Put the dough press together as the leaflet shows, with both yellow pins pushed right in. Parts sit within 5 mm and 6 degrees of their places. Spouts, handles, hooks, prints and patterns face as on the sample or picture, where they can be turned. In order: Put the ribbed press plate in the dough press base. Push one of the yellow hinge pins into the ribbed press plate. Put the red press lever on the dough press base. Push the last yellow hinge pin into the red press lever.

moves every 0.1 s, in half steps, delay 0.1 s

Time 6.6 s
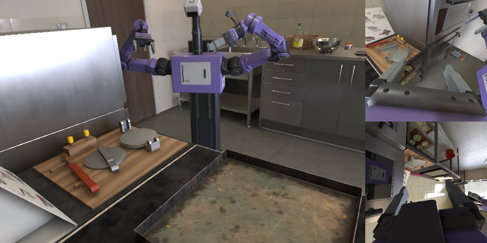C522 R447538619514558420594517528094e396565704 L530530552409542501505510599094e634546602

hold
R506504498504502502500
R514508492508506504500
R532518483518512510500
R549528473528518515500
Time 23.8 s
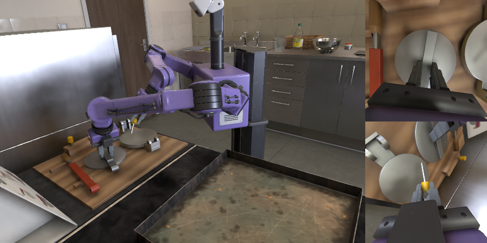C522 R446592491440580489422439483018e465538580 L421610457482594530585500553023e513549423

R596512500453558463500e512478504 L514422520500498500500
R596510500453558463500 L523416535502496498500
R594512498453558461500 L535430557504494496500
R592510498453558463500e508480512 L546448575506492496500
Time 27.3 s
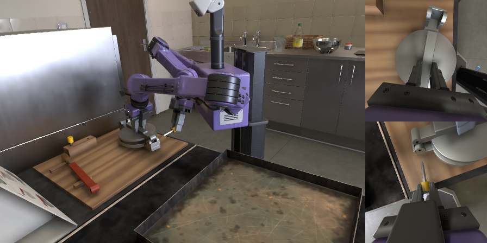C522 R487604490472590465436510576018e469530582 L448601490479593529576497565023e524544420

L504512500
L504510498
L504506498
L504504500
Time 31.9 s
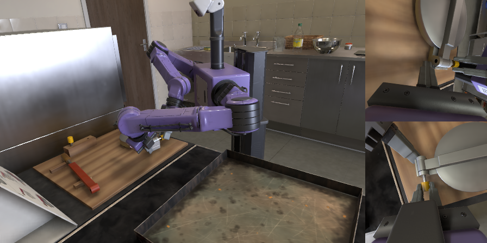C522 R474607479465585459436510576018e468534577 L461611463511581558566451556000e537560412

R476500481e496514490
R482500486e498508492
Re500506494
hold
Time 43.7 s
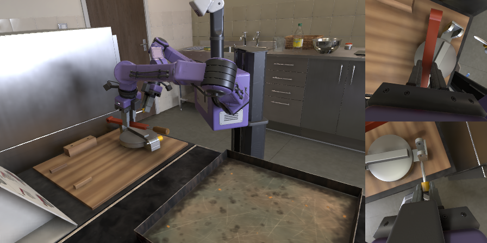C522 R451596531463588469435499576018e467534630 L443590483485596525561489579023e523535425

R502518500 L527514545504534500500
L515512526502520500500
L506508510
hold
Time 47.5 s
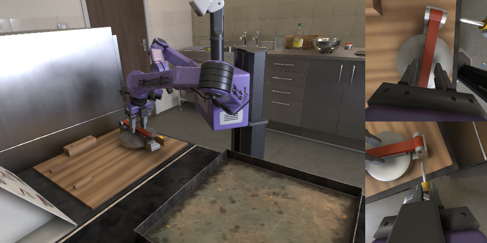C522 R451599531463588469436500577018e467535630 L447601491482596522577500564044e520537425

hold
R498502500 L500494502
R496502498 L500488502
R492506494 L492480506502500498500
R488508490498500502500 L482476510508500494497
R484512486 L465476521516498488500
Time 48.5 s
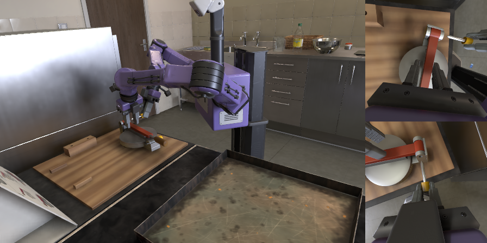C522 R448602528462587469436500577018e465536628 L439596496490594533575486564032e512537429

L407522556543496469481
L423528552537496475500
L441534545531496479500
L465538533522496487500
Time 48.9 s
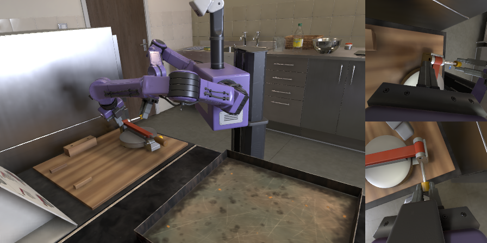C522 R447602528462587469436500577018e465536627 L424599505505584554569458559000e496545437

L483538522514498492500
R500500500 L494532512
L502524508
hold
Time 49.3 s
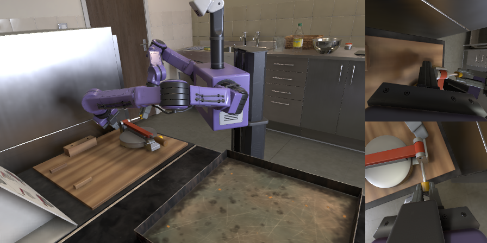C522 R447602528462587468436500577018e464536627 L420605510510578562565447555000e490552441

L502506502
hold
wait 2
R498498498 L502500502
R496498494 L504500504
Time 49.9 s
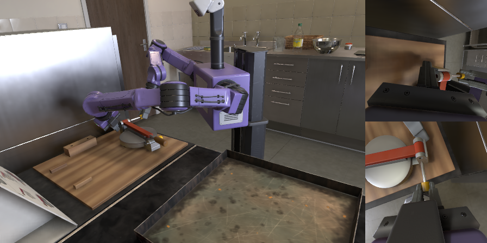C522 R447602528462587468436500577018e464536627 L420607510510577563565447555000e490553441

R494498492 L506498506
R492500490 L506498506
R490500490 L506498506
R486500488 L508498508
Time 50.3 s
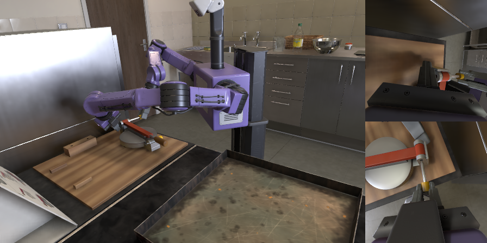C522 R446602527462587469436500577018e464536626 L420607511510578562565448555000e490552440

R484498486 L510498508
R478498483 L510498510
R471498479e488510482 L512498510
R467498475e488512482 L512500512
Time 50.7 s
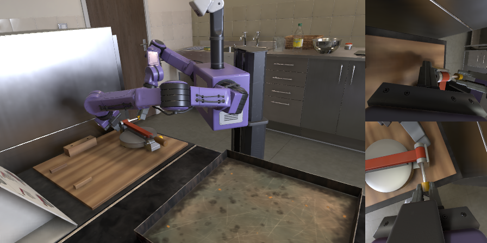C522 R445602525463588469436500577018e463536624 L420607511508578562565449556000e490552440

R467498473e488512480
R467498473e489510478
R467498473
R467498473
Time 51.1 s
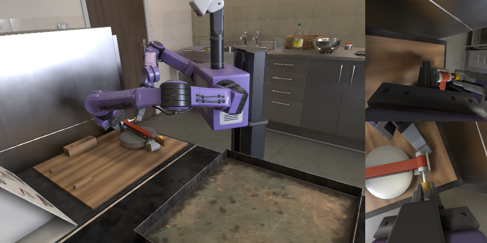C522 R441602522463588469436500577018e462537621 L420607511508578562566449556000e490552440

R469498475
R473498479
R480498484
hold
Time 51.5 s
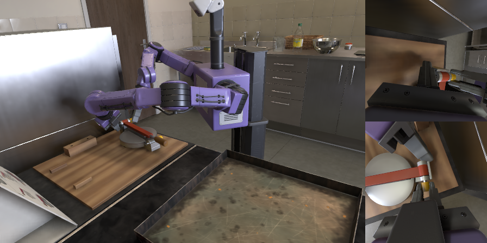C522 R437602518463588469436500577018e461538617 L420607511508578562566449556000e490552440

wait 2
R488498490 L514500514
hold
R492500494498500502500 L510500510502502498500
R496500498500500500500 L504500504500500498500
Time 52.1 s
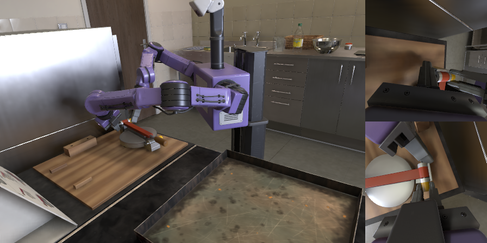C522 R436602518464588470436500576018e460538617 L420607511508579561566450556000e491552440

R498500500 L502500502
R498500500500500500528 L502500500
hold
R500500500
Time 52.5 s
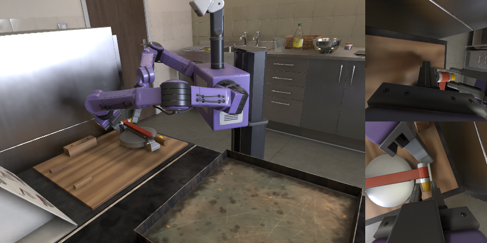C522 R436602518464588470436500576042e460538617 L420607511508579561566450556000e490552440

hold
L500498500
R502492502 L498494500
R506480504 L496486496
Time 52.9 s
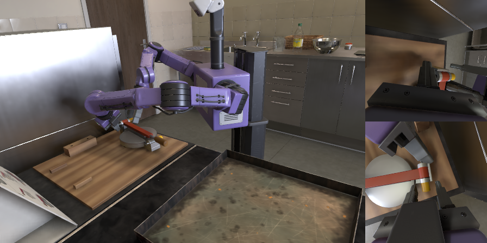C522 R436602518464588470436500576046e460538617 L420607511508579561565449556000e490552440

R510462510498500502500e510488514 L496472492502502500500
R516444514e514482520 L496458486
R520424518e521476525 L499444478502502498500
R524410519e529466525 L507432472502500498526
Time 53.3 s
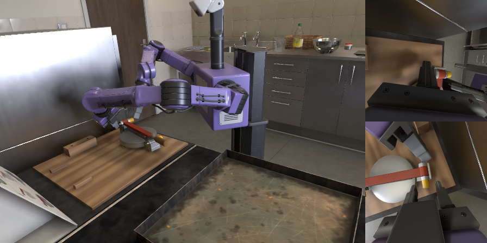C522 R438596520463588469436500576046e462536619 L420603509509578562566449555000e491551440

R524408519e531466523 L517424464
R522414517e528468519 L525422461502500498536
R518430514e522476513 L527428463
R512450510 L525440467500500498504
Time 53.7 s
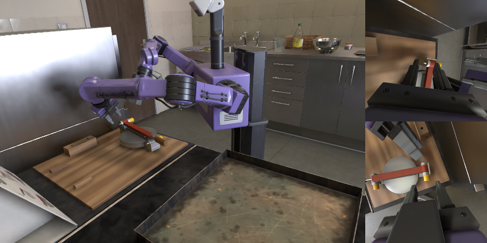C522 R441582522463588469436500576046e467531623 L422592504509577563565448555036e494547438

R506474506 L519456476
L514470484
R500498502 L508482490
L504492496
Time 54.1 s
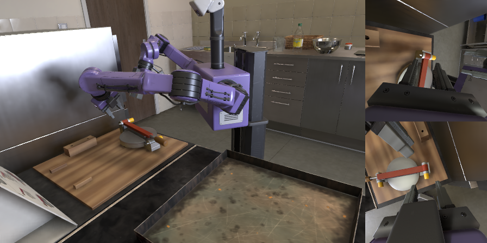C522 R443576524463588469435500576046e469529625 L426583499510577563565447555040e499543436

hold
hold
hold
hold
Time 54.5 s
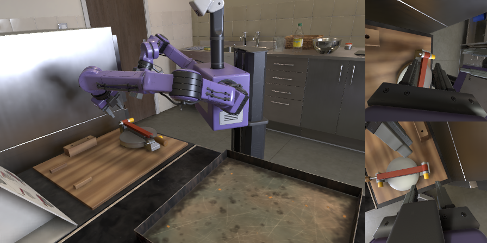C522 R443576524463588469436500576046e469529625 L426582499510577563565447555040e499543435

hold
hold
hold
hold
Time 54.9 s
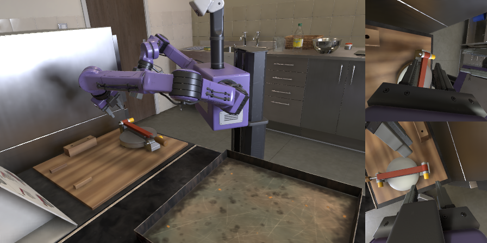C522 R443576524463588469436500576046e469529625 L426582499510577563565447555040e499543435

done
